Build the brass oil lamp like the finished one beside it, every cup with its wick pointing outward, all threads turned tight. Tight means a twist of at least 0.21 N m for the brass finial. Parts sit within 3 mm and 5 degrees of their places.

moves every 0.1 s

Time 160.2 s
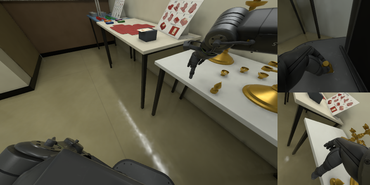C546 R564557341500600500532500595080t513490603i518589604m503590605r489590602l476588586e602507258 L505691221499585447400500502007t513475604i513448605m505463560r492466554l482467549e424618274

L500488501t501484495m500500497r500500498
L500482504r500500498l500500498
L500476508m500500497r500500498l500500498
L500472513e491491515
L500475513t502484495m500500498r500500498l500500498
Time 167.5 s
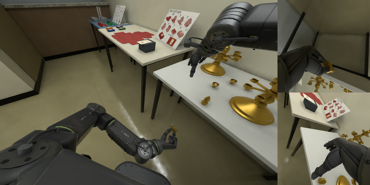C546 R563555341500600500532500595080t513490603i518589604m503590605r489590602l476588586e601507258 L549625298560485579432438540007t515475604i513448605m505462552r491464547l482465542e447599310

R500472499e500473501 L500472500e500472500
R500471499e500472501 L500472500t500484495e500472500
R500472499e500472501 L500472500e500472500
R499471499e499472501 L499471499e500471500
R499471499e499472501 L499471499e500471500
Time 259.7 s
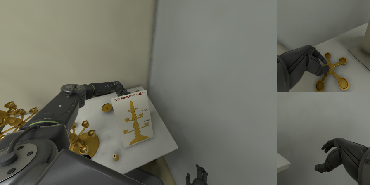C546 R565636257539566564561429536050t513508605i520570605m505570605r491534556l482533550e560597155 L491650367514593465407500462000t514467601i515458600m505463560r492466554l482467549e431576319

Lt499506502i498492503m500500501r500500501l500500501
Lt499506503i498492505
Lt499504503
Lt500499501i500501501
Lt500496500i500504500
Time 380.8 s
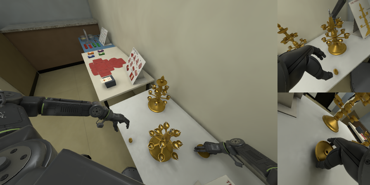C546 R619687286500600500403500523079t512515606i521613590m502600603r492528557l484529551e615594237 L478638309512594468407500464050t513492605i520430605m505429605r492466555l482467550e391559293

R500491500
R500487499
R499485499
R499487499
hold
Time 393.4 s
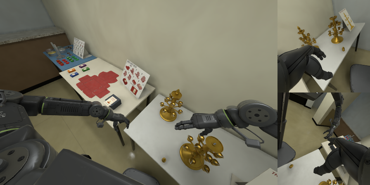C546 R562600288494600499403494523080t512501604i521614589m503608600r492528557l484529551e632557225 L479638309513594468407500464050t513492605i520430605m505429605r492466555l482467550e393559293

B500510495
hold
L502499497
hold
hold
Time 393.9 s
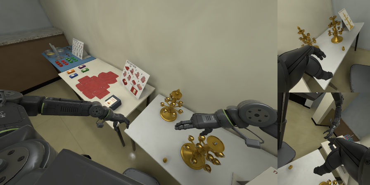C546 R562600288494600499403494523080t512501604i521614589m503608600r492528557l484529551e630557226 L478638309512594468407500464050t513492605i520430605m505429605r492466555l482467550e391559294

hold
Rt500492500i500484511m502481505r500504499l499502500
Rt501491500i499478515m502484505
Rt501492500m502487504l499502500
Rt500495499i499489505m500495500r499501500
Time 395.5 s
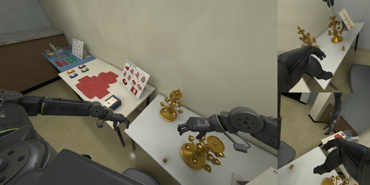C546 R561611288495600497406497534059t513502605i520571605m505576605r492534556l482533550e630560226 L478638309512594468407500464050t513492605i520430605m505429605r492466555l482467550e391559293

R493564492497520497500t500511500i500495500m500489500
R493566490497520497500t500507500i500496500m500495500
R493567489497521498500t500502500i500498500m500499500
R493567489498521498500t500509499i500494500m500496499r500500499l500500499
R494567489499521499500t500501500i500499500m500498500r500501500
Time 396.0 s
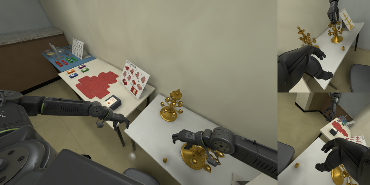C546 R559638285497600493419502559040t513514604i520566605m505567605r492534555l482533550e629569225 L478638309512594468407500464050t513492605i520430605m505429605r492466555l482467550e391559293

R494567489500521498500t500509499i500495500m500495499r500500499e490533499
R494567488500521498500t500497500i500502500m500501500r500500501
R494567488501521498500l500500501
R495567489502521499500
R496567489503520498500
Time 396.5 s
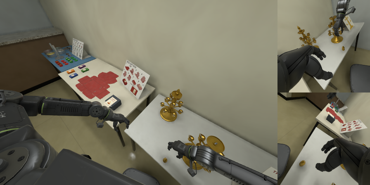C546 R556665281497600493440503580042t513512604i520567605m505567605r492534556l482533550e624584223 L478638309512594468407500464050t513492605i520430605m505429605r492466555l482467550e391559293

R496567490504520498500
R496566491505520497500r500500499
R497561492505518497500
R499551494504515497500
R500534496503510497500
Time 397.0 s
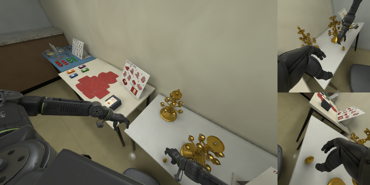C546 R555689279499600499460501592043t513512604i520567605m505567605r492534555l482533550e612603215 L478638309512594468407500464050t513492605i520430605m505429605r492466555l482467550e392559293

hold
hold
hold
hold
R500502499
R498511498
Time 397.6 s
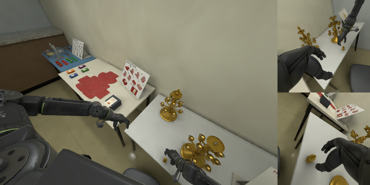C546 R555692279501600500463500593043t513512604i520567605m505567605r492534555l482533550e608606213 L478638309512594468407500464050t513492605i520430605m505429605r492466555l482467550e392559293

R495523498
R492535499
R492542499
R494540499
R496534499
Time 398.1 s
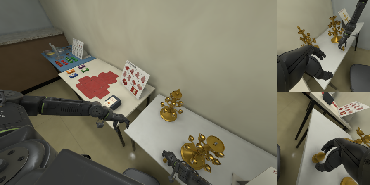C546 R553705279500600500463500593043t513512604i520567605m505567605r492534555l482533550e600613214 L478638309512594468407500464050t513492605i520430605m505429605r492466555l482467550e392559293

R498521499
R499511498
hold
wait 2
Rt500503500i500497500m500498500
Rt500505500i500495500m500495500
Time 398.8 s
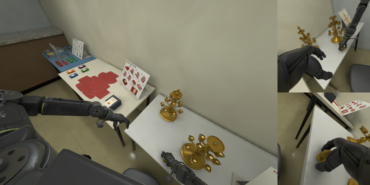C546 R553710279501600500463500593042t513512604i520567605m505567605r492534555l482533550e596616214 L478638309512594468407500464050t513492605i520430605m505429605r492466555l482467550e392559293

hold
Rt500504500i500495500m500496500
Rt500504500i500495500m500496500
Ri500495500m500496500
Rt500503500i500495500m500496500
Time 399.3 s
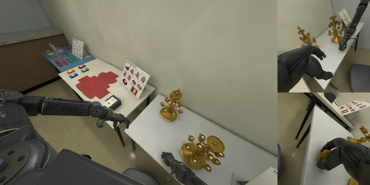C546 R553710279501600500463500593028t513518604i520558605m505560605r492534555l482533550e596616214 L478638309512594468407500464050t513492605i520430605m505429605r492466555l482467550e392559293

Rt500504500i500495500m500496500
Ri500495500m500496500
Rt500499500i501500500m500496500
Rm500496500
Rt500506499i500496499m500499500l500500499
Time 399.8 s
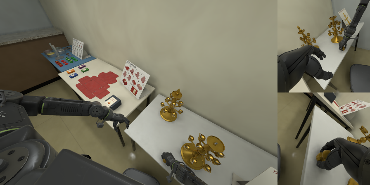C546 R553710279501600500463500593024t513518604i521556606m505555605r492534555l482533550e596616214 L478638309512594468407500464050t513492605i520430605m505429605r492466555l482467550e392559293

Rt501516497i499491498m500496498r500500498l501500498
Rm500495498
R500499499t502516496i498491498m500494497r500500497l501500498
R500494500t502516495i498490497m500493497l501500498e506496503
R501487500r500500498
R503473503500499500500r500500498l500500498
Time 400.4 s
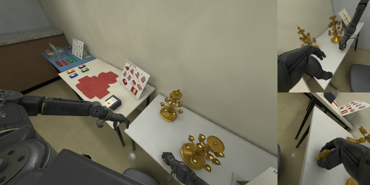C546 R553708279501600500463500593020t512521604i520555606m505554605r492534552l483533547e597615215 L478638309512594468407500464050t513492605i520430605m505429605r492466555l482467550e392559293

R506459505499498500500r500500498l500500498
R510445508499495500500t502517495r500500498
R514436510498493499500t502520494i498489496m499492497r500500498l500500498
R517431511497491499500t503522493i498488496m499491496r500501498
R519429512497489499500t503523492i498487495l500501499
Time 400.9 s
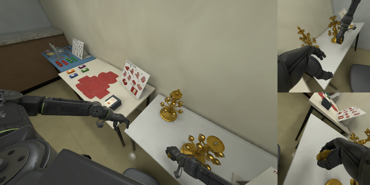C546 R557685283502600498456502590020t512521604i520554605m505554604r492534549l482533544e611603218 L478638309512594468407500464050t513492605i520430605m505429605r492466555l482467550e392559293

R520429512497488499500l500501499
R522429512498487499500r499501499e534444515
R524430512499486499500e531442511
R527430511499485500500
R531432511499484500500
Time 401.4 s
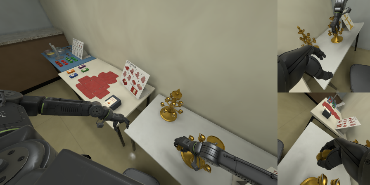C546 R567657288504600497440505580020t512522604i521554605m505554604r491535548l482534543e625581223 L478638309512594468407500464050t513492605i520430605m505429605r492466555l482467550e391559293

R534433510500483501500
R538436510500482501500
R542438509501481502500
R548443508501481502500
R554448507501481502500
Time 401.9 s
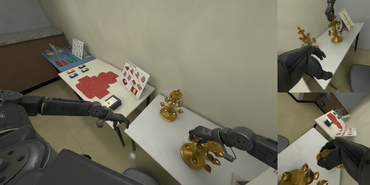C546 R584633292504600498423504563020t512522604i521554605m505554604r491535548l482534543e630563217 L478638309512594468407500464050t513492605i520430605m505429605r492466555l482467550e391559293

R561459505501481503500
R565470503501481503500
R563486501501482503500
R554498499501485502500
R537504498501490502500
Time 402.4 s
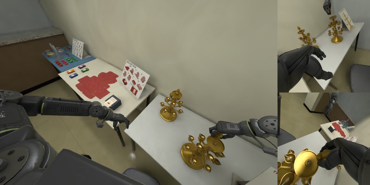C546 R607625292501600500410501543020t512522604i521554605m505554604r491535548l482534543e631559214 L478638309512594468407500464050t513492605i520430605m505429605r492466555l482467550e391559293

hold
hold
hold
R500499500500500499500
hold
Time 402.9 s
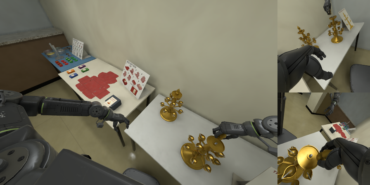C546 R611626292500600500408500540020t512522604i521554605m505554604r491535548l482534543e631560215 L478638309512594468407500464050t513492605i520430605m505429605r492466555l482467550e391559293

hold
hold
R496502491
R493505484
R492509481
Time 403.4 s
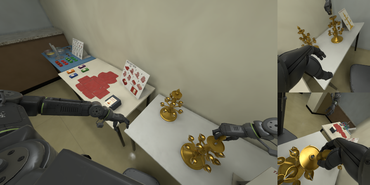C546 R609627290501600500409500540020t512522604i521554605m505554604r491535548l482534543e631560213 L478638309512594468407500464050t513492605i520430605m505429605r492466555l482467550e391559293

R493510484
R495509490
R497508495
R499506498
R499505499
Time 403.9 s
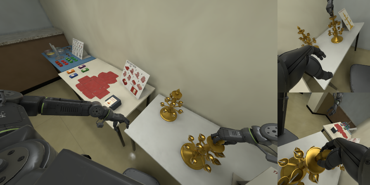C546 R608631287501600500408500540020t512522604i521554605m505554604r491535548l482534543e630560211 L478638309512594468407500464050t513492605i520430605m505429605r492466555l482467550e391559293

R499504499i497486495m500492497r500501499l500501499
R499504499
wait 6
R499499499
hold
hold
hold
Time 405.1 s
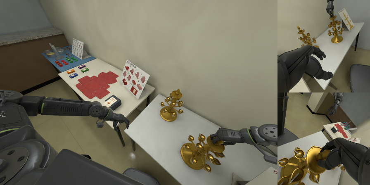C546 R608632287500600500408500540020t512522604i520555605m505554605r491536547l482535543e630560212 L478638309512594468407500464050t513492605i520430605m505429605r492466555l482467550e391559293

R499500499500503500500
R499501499500520500500
R499501499500540500500
R500501499500554500500
R500501499500559500500
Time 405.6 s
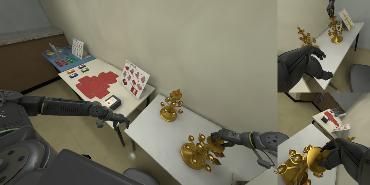C546 R608633287501600499433502574020t512522604i520554605m505554604r491536547l482535543e630558206 L478638309512594468407500464050t513492605i520430605m505429605r492466555l482467550e392559293

R500501499501557500500
R499501499502554501500
R499501499502552501500
R499500499502553501500
R500500500502557500500
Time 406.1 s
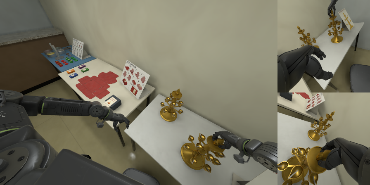C546 R608633287500600498501502600020t510522604i520555605m505555605r491536547l482535543e629556199 L478638309512594468407500464050t513492605i520430605m505429605r492466555l482467550e391559293

R500500500502562499500
R500500500502565499500e503516532
R500500500502567499500
R500499500502555499500t506522493
R500500500501535498500
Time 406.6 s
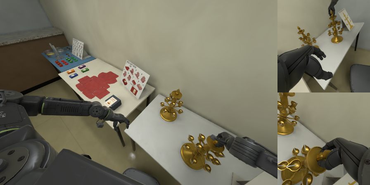C546 R608633287499600500575501566020t511522604i520554605m505554604r491536547l482535543e630562210 L478638309512594468407500464050t513492605i520430605m505429605r492466555l482467550e392559294

hold
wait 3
Rt504516495i499490497m500495498
Rt501505499i500497499m500498499
Rt500499500i500501500m500501500
Rt500499500i500502500m500501500
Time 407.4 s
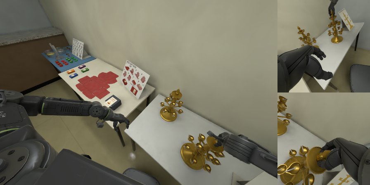C546 R608633287500600500580500559023t511519604i520555605m505555605r491536547l482535543e630564214 L478638309512594468407500464050t513492605i520430605m505429605r492466555l482467550e391559294

Rt500499500i500502500m500502500
Rt501498500i500503500m500503500
Rt501496500i500506500m500506500r500500501l500500501
Rt502496500r500499503l500499503
Rt501498500l500498505
Rt501500500r500499505l500499503
